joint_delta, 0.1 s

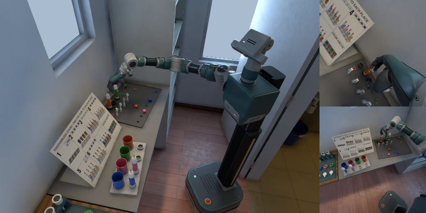R joints 64 62 -46 75 64 -71 13, 640 -446 189, -1 0 -100, 99 -12 -1, 42, tips 15 18 124, 24 75 125, 6 75 125, -10 41 66, -22 39 59. Torso joints 714. Base. Camera 749 643 1002, -26 -70 -66, -94 33 2

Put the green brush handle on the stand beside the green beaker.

R523508497403536520407499t500500500i500500500m500500500r500500501l500500500 B500500500
